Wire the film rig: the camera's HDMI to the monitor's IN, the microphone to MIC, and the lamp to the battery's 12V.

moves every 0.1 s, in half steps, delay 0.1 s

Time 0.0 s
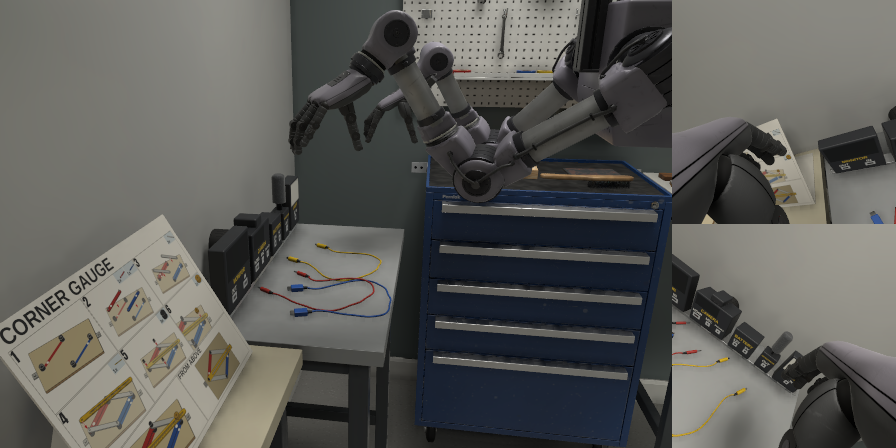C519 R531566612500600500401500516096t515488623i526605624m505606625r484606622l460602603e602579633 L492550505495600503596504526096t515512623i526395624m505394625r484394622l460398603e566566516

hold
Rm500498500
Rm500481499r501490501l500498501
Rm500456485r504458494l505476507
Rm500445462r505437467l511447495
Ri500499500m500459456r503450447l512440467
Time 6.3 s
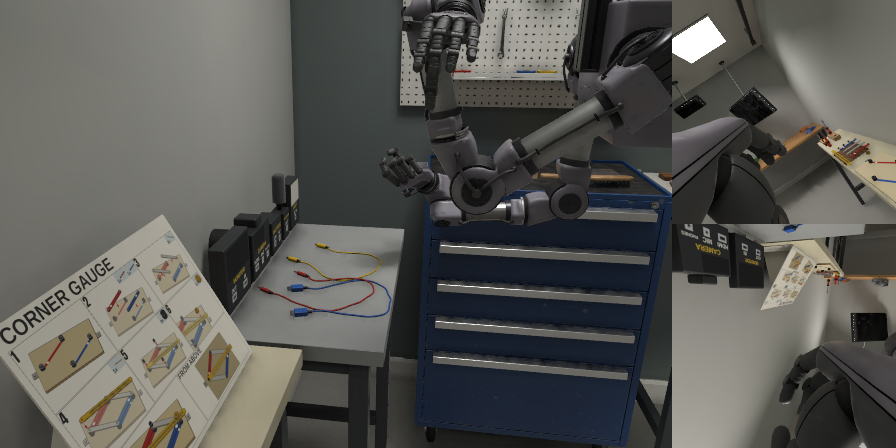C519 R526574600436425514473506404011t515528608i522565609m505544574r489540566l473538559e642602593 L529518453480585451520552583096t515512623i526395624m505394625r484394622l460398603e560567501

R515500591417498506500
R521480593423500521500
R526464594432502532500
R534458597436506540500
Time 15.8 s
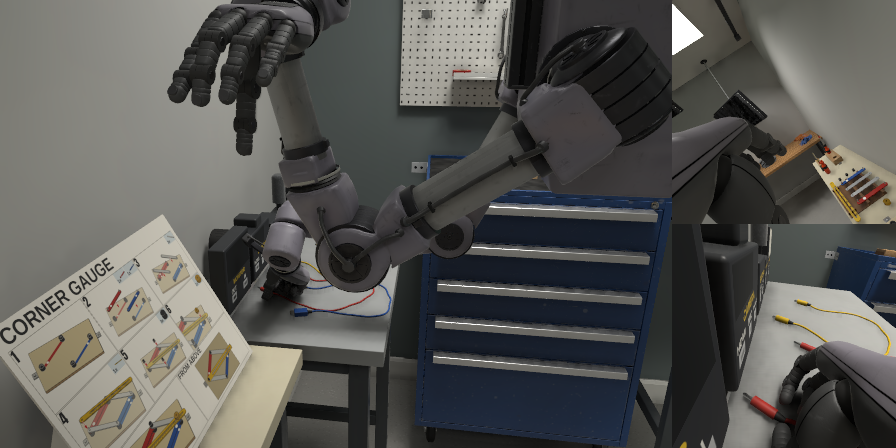C519 R460643541459589518546503589005t516533608i522561609m505544574r489540566l473538559e550593509 L472518373480585451519552583096t515512623i526395624m505394625r484394622l460398603e503567421

Ri500495500
Rt500501500i500495500
Rt500502500i500495500
Rt500503500i500495500
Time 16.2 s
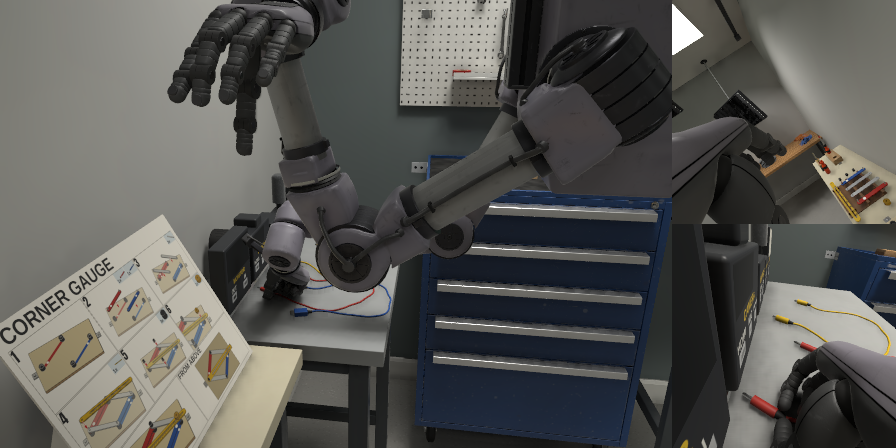C519 R460643541459589518546503589000t516535608i522556610m505544574r489540566l473538559e550593509 L472518373480585451519552583096t515512623i526395624m505394625r484394622l460398603e503567421

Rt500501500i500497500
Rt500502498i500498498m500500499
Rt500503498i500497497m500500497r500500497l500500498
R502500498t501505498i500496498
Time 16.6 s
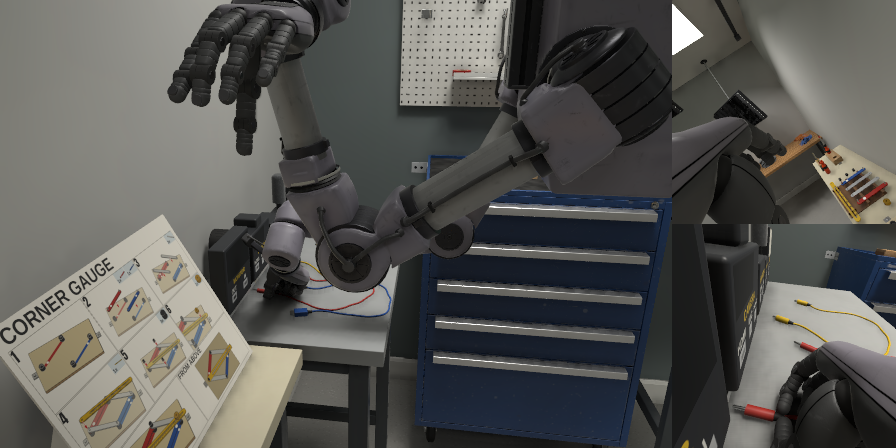C519 R460643541459589518546503589000t516536608i521553609m505544574r489540566l473538559e550593509 L472518373480585451519552583096t515512623i526395624m505394625r484394622l460398603e503567421

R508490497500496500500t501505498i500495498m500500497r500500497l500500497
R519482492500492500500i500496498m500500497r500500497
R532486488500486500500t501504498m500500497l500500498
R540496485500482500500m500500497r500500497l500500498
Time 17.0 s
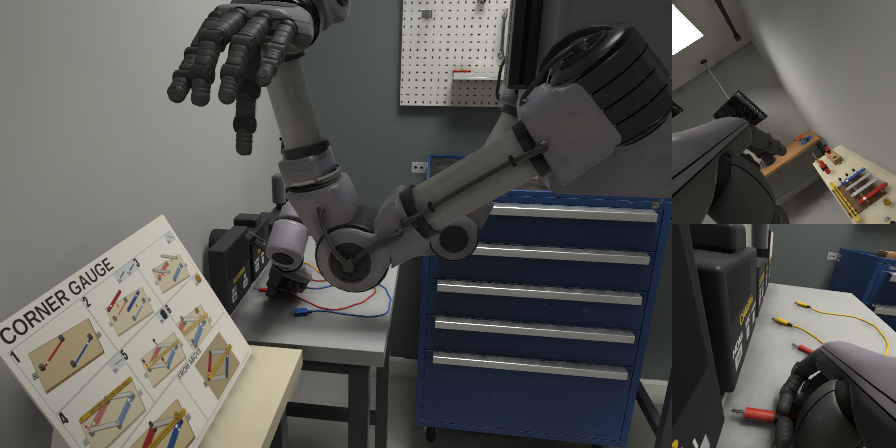C519 R461641540458589517544503590000t515537608i521552609m505544570r489540562l473538556e554595508 L472518373480585451519552583096t515512623i526395624m505394625r484394622l460398603e503567421

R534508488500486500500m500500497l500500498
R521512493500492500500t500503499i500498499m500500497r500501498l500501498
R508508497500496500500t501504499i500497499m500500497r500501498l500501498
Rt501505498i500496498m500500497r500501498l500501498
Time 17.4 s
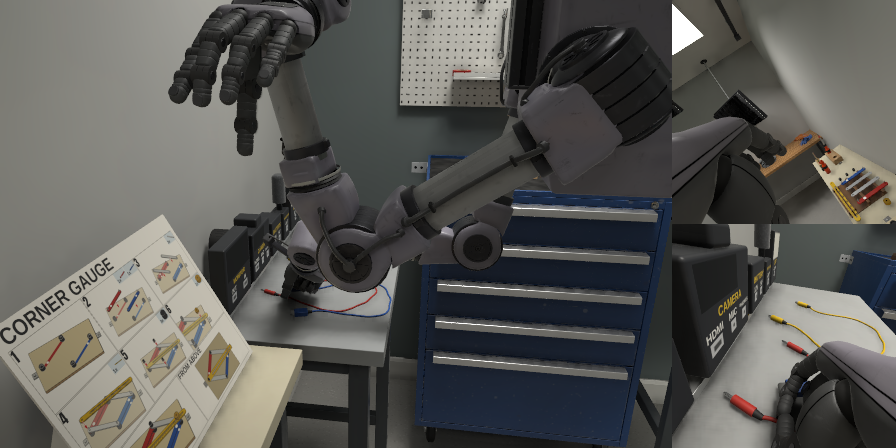C519 R469642538457590512534503594000t516539607i521550608m505544566r488541559l473538554e564598506 L472518373480585451519552583096t515512623i526395624m505394625r484394622l460398603e503567421

Rt501505498i500495498m500501498r500501498l500501498
Rt501506498i500494497m500501498
R498496500t501503498i500498498m500500501r500500501l500500501
R496492501t500496500i500506500m500499505r500499505l500499504
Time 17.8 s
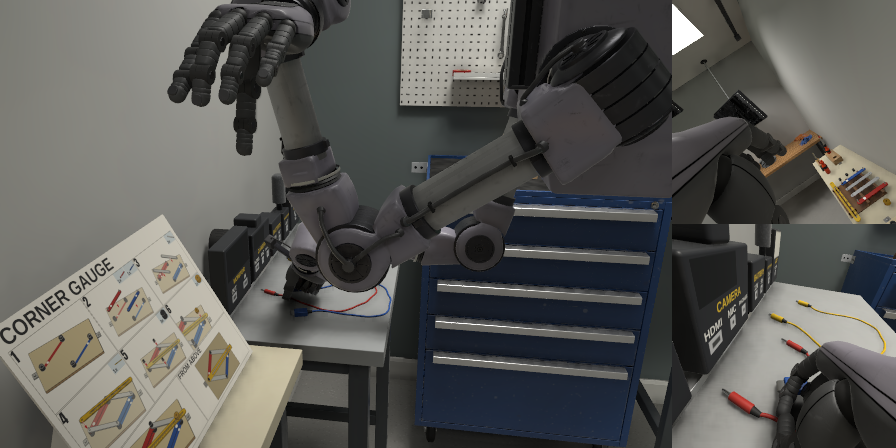C519 R469642538457589512534503594000t515540607i521549608m505545563r488542557l472539552e564598506 L472518373480585451519552583096t515512623i526395624m505394625r484394622l460398603e503567421

R492488503t500489501i501514501m500500506r500500507l500499505
R487486504500502500500t500488502i502514502m500499508r500499506l500499505
R481490506500506500500t500492501m500500506r500499505l500499504
R477496507498510498500m500500505
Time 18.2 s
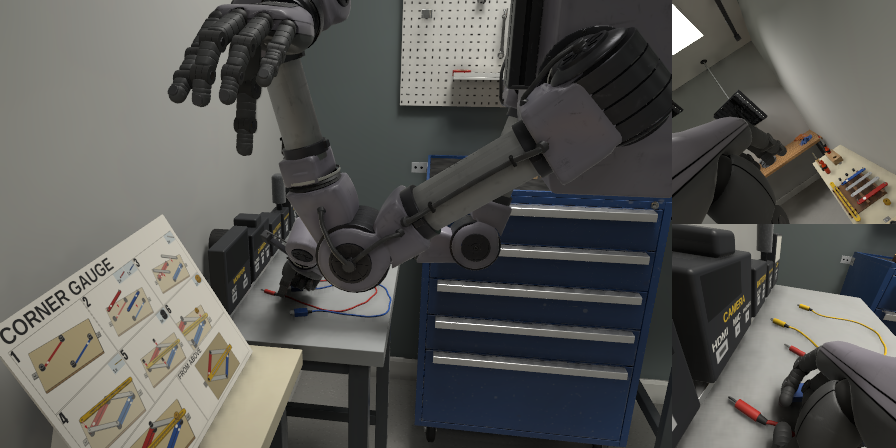C519 R466639539457589513536503593010t516529608i522564610m505543572r489540565l473538558e561597507 L472518373480585451519552583096t515512623i526395624m505394625r484394622l460398603e503567421

R475500509498512498500m500500502
R475502509498512498500l500500501
R481506508500510498500
R485510506500508498500
